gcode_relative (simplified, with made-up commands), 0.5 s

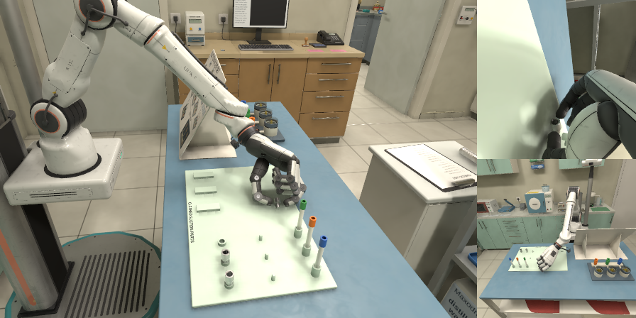R 661 -332 13, -12 -74 -67, 99 -16 -1, 13, tips 24 42 154, 25 92 157, 9 61 105, -14 57 94, -30 55 84. Base. Camera 440 -939 541, 15 84 -52, 99 -16 4

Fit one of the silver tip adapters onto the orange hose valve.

G91 G1 X0.0 Y0.0 Z0.0 A0.0 B0.0 C0.0 S3.9
M100 (thumb) 0.6 5.6 -0.1
M100 (index) 1.0 -7.5 0.1
